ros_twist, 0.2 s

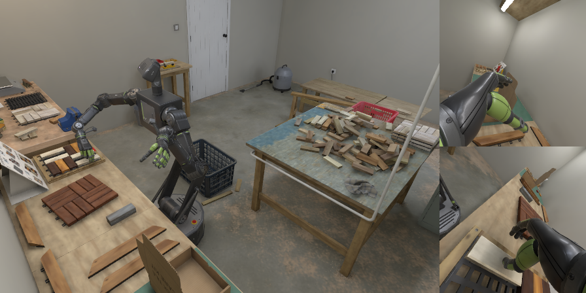R 438 -248 61, 17 14 -98, -1 99 14, 54, tips 14 13 124, 24 82 125, 7 82 125, -10 40 66, -21 39 60. L 387 502 414, 92 20 -34, 8 -94 -34, 96, tips 15 12 123, 21 -106 124, 4 -106 125, -13 -107 122, -28 -104 102. Base. Camera 846 1437 1126, -58 -61 -54, -73 68 1

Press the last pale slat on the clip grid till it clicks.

right_twist: {linear: {x: 0.000, y: 0.000, z: 0.000}, angular: {x: 0.00, y: 0.00, z: 0.00}}
right_gripper: {position: 0.056}
right_thumb: {thumb_x: 0.002, thumb_y: -0.003, thumb_z: 0.006}
right_index: {index_x: 0.000, index_y: 0.000, index_z: 0.000}
right_middle: {middle_x: 0.000, middle_y: 0.000, middle_z: 0.000}
right_ring: {ring_x: 0.000, ring_y: 0.000, ring_z: 0.000}
right_little: {little_x: 0.000, little_y: 0.000, little_z: 0.000}
left_twist: {linear: {x: 0.000, y: 0.000, z: 0.000}, angular: {x: 0.00, y: 0.00, z: 0.00}}
left_gripper: {position: 0.096}
left_thumb: {thumb_x: 0.000, thumb_y: 0.000, thumb_z: 0.000}
left_index: {index_x: 0.000, index_y: 0.000, index_z: 0.000}
left_middle: {middle_x: 0.000, middle_y: 0.000, middle_z: 0.000}
left_ring: {ring_x: 0.000, ring_y: 0.000, ring_z: 0.000}
left_little: {little_x: 0.000, little_y: 0.000, little_z: 0.000}
cmd_vel: {linear: {x: 0.000, y: 0.000}, angular: {z: 0.00}}
